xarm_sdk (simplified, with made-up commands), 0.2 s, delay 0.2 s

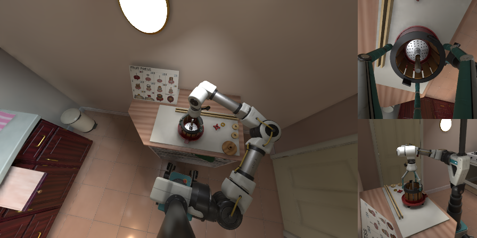R 475 22 168, -1 -1 -100, -100 8 1, 157, tips 0 -83 199, 73 44 200, -74 44 200. Base. Camera 103 12 946, 43 13 -90, 28 -96 0
arm.set_servo_cartesian([475.2, 22.2, 167.7, 179.6, -0.5, -94.5])
arm.set_gripper_position(764)
arm.move_thumb(0.0, -83.2, 199.4)
arm.move_index(73.5, 43.6, 200.1)
arm.move_middle(-74.4, 43.6, 199.6)
base.move(0.0, 0.0, 0.0)

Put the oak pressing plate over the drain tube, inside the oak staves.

arm.set_servo_cartesian([473.7, 12.5, 213.9, 179.6, -0.6, -94.5])
arm.set_gripper_position(530)
arm.move_thumb(0.0, -59.1, 202.6)
arm.move_index(46.4, 26.7, 204.4)
arm.move_middle(-45.2, 26.6, 203.8)
base.move(0.0, -0.1, 0.0)
